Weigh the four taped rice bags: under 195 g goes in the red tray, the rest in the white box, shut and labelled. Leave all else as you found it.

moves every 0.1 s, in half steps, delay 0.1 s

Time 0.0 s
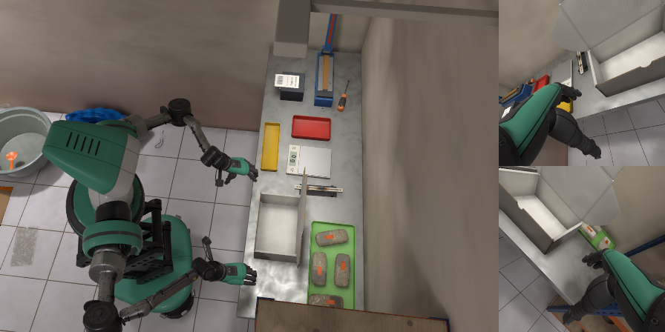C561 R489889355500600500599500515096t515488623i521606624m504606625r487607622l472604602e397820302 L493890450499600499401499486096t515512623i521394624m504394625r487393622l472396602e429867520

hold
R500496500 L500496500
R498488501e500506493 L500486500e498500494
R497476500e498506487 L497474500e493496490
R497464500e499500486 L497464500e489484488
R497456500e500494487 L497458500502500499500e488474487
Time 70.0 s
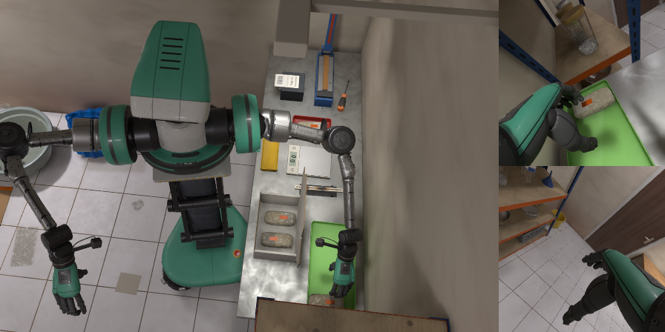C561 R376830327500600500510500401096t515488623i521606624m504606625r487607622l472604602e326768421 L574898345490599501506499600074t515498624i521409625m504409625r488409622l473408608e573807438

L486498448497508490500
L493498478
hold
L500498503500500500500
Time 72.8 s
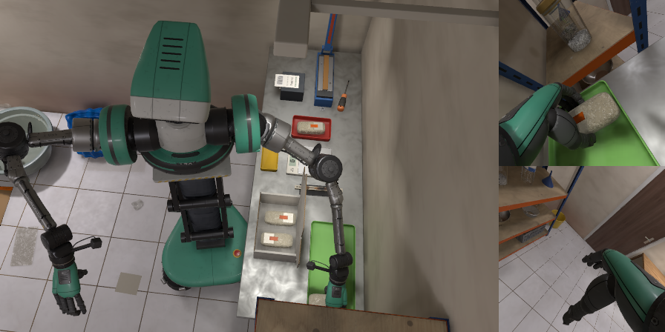C561 R376830327500600500510500401096t515488623i521606624m504606625r487607622l472604602e326768421 L573916336497600500508500600057t515492625i521419625m504422626r487423622l473412610e565819427

Lt501486499i500507499m500501499r500501500
Lt501484499i500507499m500503499r500502499
Lt500486499i500507499m500504499
Lt500486498i500509499m500506499r500503499
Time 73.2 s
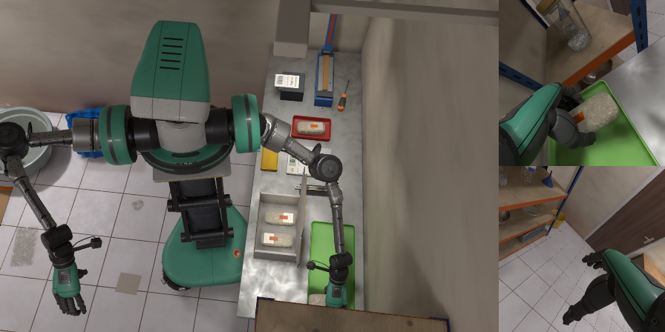C561 R376830327500600500510500401096t515488623i521606624m504606625r487607622l472604602e326768421 L573916336497600500508500600052t516488625i521421625m504422625r487423622l472410609e565819427

Li500510499m500506499
hold
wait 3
L500496500
hold
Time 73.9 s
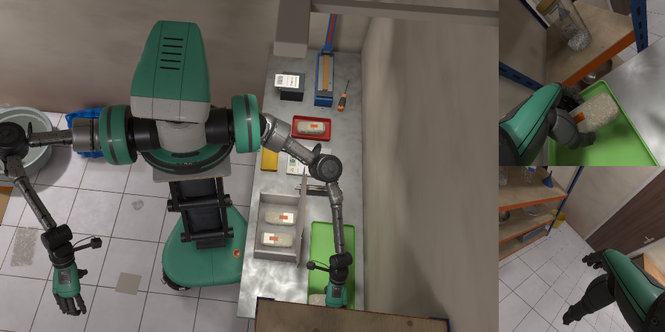C561 R376830327500600500510500401096t515488623i521606624m504606625r487607622l472604602e326768421 L573916336497600500508500600050t515489624i521423625m504423625r487424621l472410609e565819427

hold
hold
L500478500
L501456502500502500500
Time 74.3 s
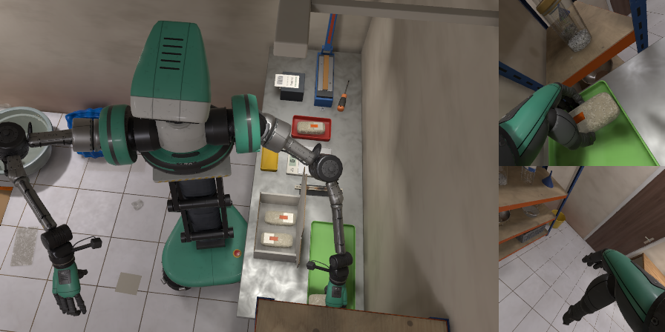C561 R376830327500600500510500401096t515488623i521606624m504606625r487607622l472604602e326768421 L573914336497600500508500600050t515489624i521423625m504423625r487424621l472410609e566819427

L504436505500500503500t499485498i500508499
L506428511498500504500
L517420535495496506500
L529418561493494508500
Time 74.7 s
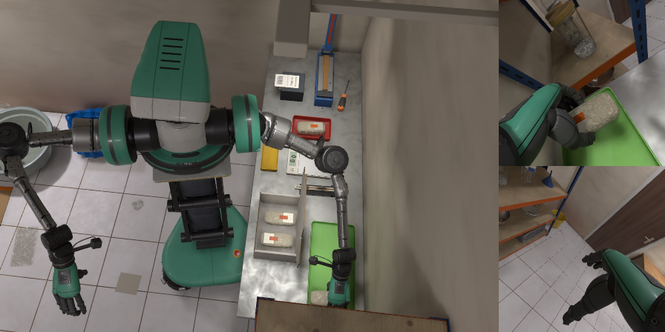C561 R376830327501600500510500401096t515488623i521606624m504606625r487607622l472604602e326768421 L575900340495600498507503600050t515488624i521423625m504423625r487424621l472410609e571810434

L539418588493488508500
L540420603494484509500
L541420610496478508500
L537424612499474508500
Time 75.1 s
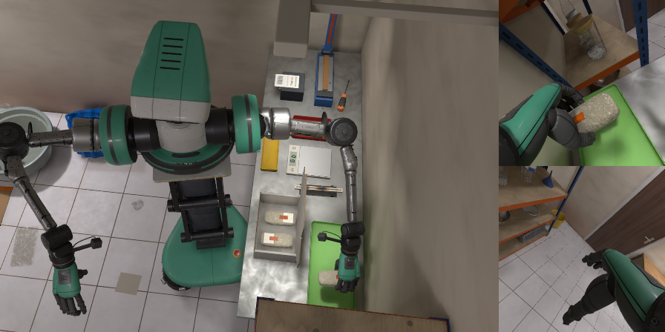C561 R376830327500600500510500401096t515488623i521606624m504606625r487607622l472604602e326768421 L582886357491599493497507600050t515489624i521423625m504423625r487424621l472410609e577792453

L534426615504468509500
L530430615509464508500
L525444609516462508500
L520458596520462507500e465394514
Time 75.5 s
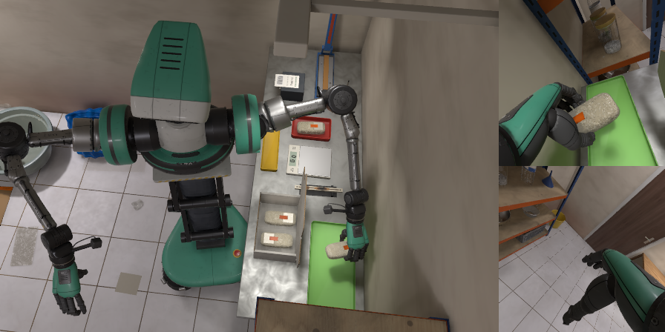C561 R376830327501600500510500401096t515488623i521606624m504606625r487607622l472604602e326768421 L588872379488599495474502596050t515489624i521423625m504423625r487424621l472410609e572770467

L513480573524466505500e469406476
L508498554526472501500t501485499
L503516540524480499500
L504530535522484499500
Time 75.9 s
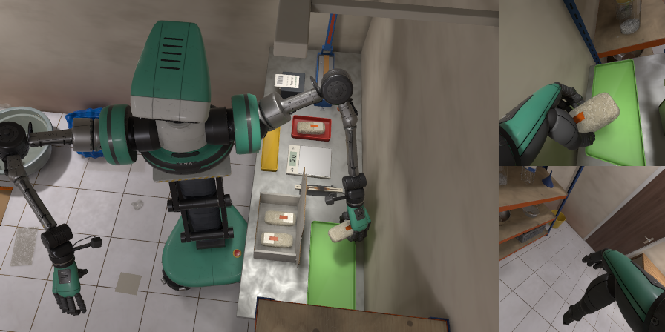C561 R376830327500600500510500401096t515488623i521606624m504606625r487607622l472604602e326768421 L589872393486599510454485587050t515488624i521423625m504423625r487424621l472410609e567752456

L501544534518488497500
L503554540514492495500e472492358
L505568556507496490500e484524379
L515580579501502484500
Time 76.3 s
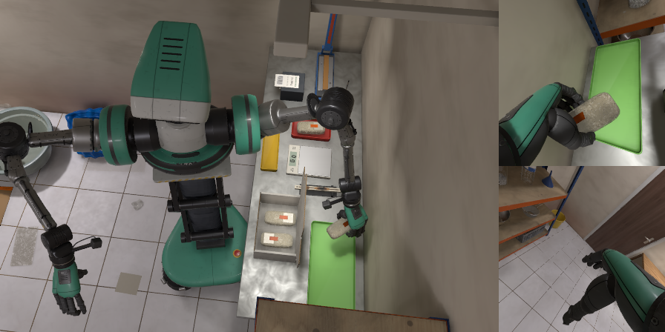C561 R376830327500600500510500401096t515488623i521606624m504606625r487607622l472604602e326768421 L590881400489598516449480584050t515488624i521423625m504423625r487424621l472410609e562750431

L523580603496510481500
L528570619491518479500
L524550627490528483500e541568531
L517534635492536486500e537562542
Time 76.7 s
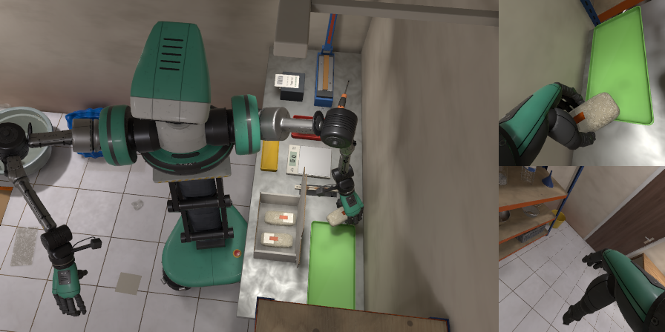C561 R376830327500600500510500401096t515488623i521606624m504606625r487607622l472604602e326768421 L595895422503599512457490590050t515488624i521423625m504423625r487424621l472410609e569764429

L498520637491542492500e531556544
L480512636493546498500e527556545
L465504632495548504500e522550549
L455500629496550508500e519546558
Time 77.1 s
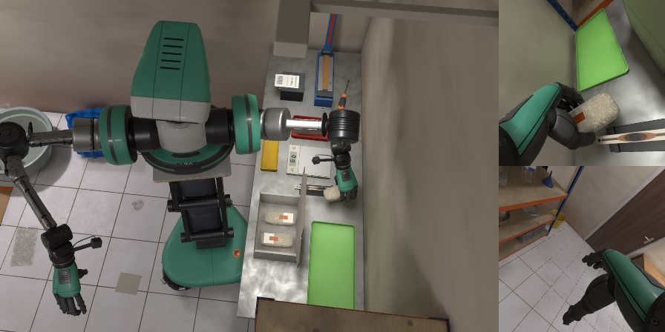C561 R376830327501600500510500401096t515488623i521606624m504606625r487607622l472604602e326768421 L592898449508600505487496599050t515488624i521423625m504423625r487424621l472410609e574775438

L448500630496548511500
L447502628497544512500
L447508623498538511500
L449516614500532510500
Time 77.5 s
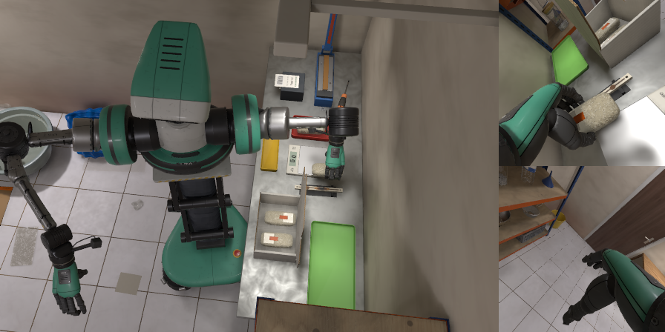C561 R376830327501600500510500401096t515488623i521606624m504606625r487607622l472604602e326768421 L581899474502600501518499598050t515488624i521423625m504423625r487424621l472410609e577784450

L457528593502524509500
L470536563502516506500
L486544531
L494548509500502500500t500487499i499507499m500504500r501502500
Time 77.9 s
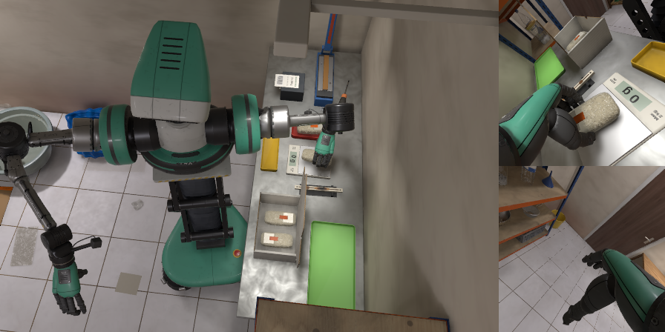C561 R376830327501600500510500401096t515488623i521606624m504606625r487607622l472604602e326768421 L574906489497600501530500595050t515488624i521423625m504423625r487424621l472410609e576793461

L500538500t500494500i500503500m500502500r500501500
Lt500501500i501500500m500500499r500499500
Li500499500m500499500l500499500
Lt500501500i500498500m500498500r500498500l500498499
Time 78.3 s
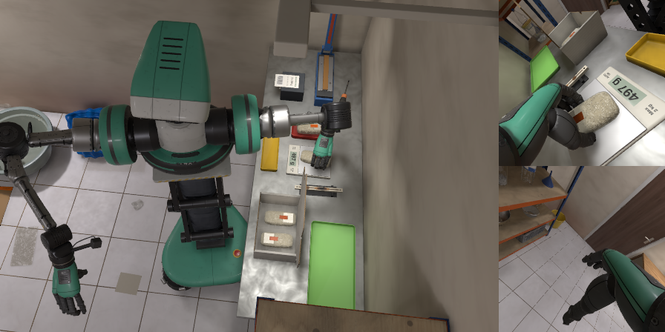C561 R376830327501600500510500401096t515488623i521606624m504606625r487607622l472604602e326768421 L574910489497600501530500595054t515491624i521422625m504422625r488423621l472410609e575796463

Lt500501500i500498500m500497500r500497500l500497499
Lt500503500i500496500m500496500r500496500l500495498
Lt500509500i500490500m500489500r500488500l500492497
Lt500506500
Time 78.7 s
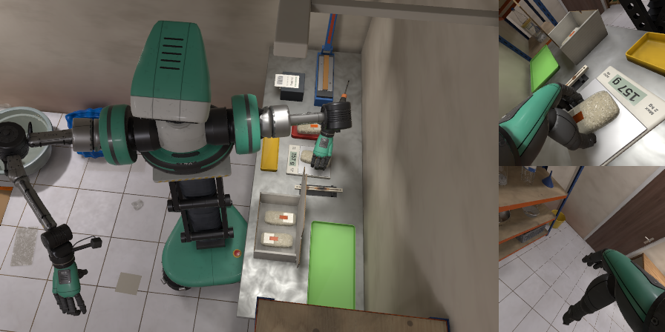C561 R376830327500600500510500401096t515488623i521606624m504606625r487607622l472604602e326768421 L574910489497600501530500595063t515495625i521416625m504417625r488417621l473406607e575796463

Lt500502500r500493500
Ll499500500
L498498501496500491500l500502501
L496496501490500477500l500503501
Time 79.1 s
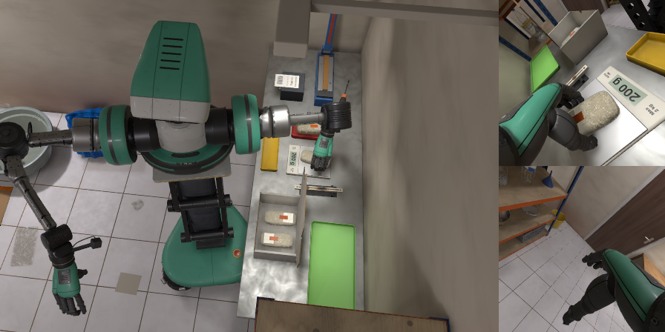C561 R376830327500600500510500401096t515488623i521606624m504606625r487607622l472604602e326768421 L574910489501600499530501595071t515497625i521411625m504410625r487410621l472405607e575796463

L492494503487500467500l500503501
L494494502487500462500
L495496504489500473500l500502501
L498498504495500486500
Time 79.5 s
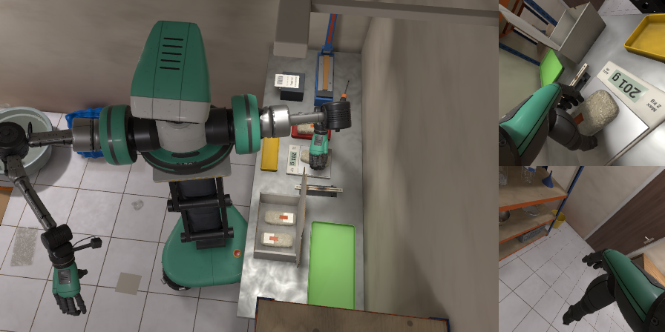C561 R376830327501600500510500401096t515488623i521606624m504606625r487607622l472604602e326768421 L574909489522597491530502595071t515497625i521411625m504410625r487410621l472408608e575797465

Ll500501500
hold
Ll500499500
hold
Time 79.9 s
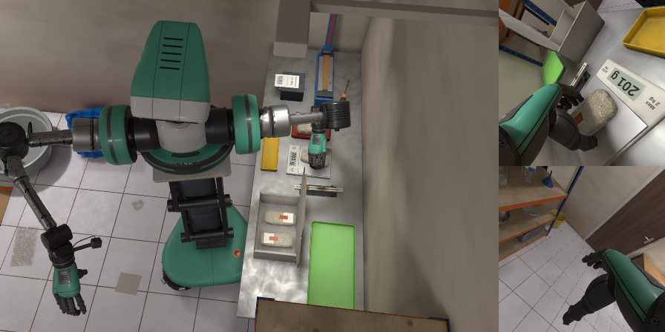C561 R376830327500600500510500401096t515488623i521606624m504606625r487607622l472604602e326768421 L574909489523597491530502595071t515497625i521411625m504410625r487410621l472408608e575797465

Li500501500m500501500r500502500l500502501
L499502498t500496500i500504500m500504500r500504500l500505501
L500504500i500505500m500505500r500505500l500505501
L500506500t500496500i500505500m500505500r500505500l500505500
